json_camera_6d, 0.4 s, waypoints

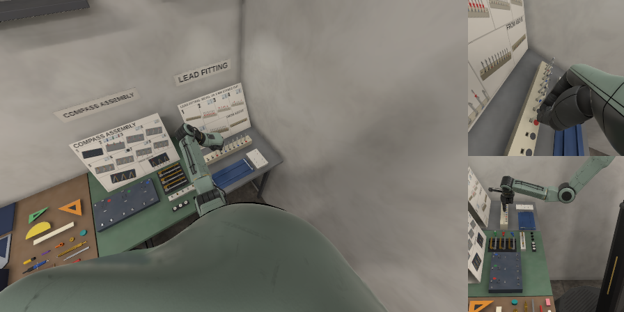R -107 -45 977, 2 50 86, 91 -36 19, 0, tips 20 46 149, 22 65 150, 8 54 76, -13 52 67. Base. Head 14 56. Camera 1689, 0 -56 -83
{"arm": {"position": [-0.107, -0.045, 0.977], "rotation": [-0.408, -0.784, 0.468, 0.913, -0.364, 0.186], "gripper": 0.000, "thumb": [0.020, 0.046, 0.149], "index": [0.022, 0.065, 0.150], "middle": [0.008, 0.054, 0.076], "ring": [-0.013, 0.052, 0.067]}, "base": [0.000, 0.000, 0.000], "head": [0.250, 0.980]}

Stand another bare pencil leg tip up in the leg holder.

{"arm": {"position": [-0.105, -0.041, 0.980], "rotation": [-0.340, -0.940, 0.034, 0.917, -0.323, 0.234], "gripper": 0.000, "thumb": [0.022, 0.056, 0.146], "index": [0.024, 0.055, 0.147], "middle": [0.008, 0.053, 0.076], "ring": [-0.013, 0.051, 0.067]}, "base": [0.000, 0.000, 0.000], "head": [0.247, 0.980]}
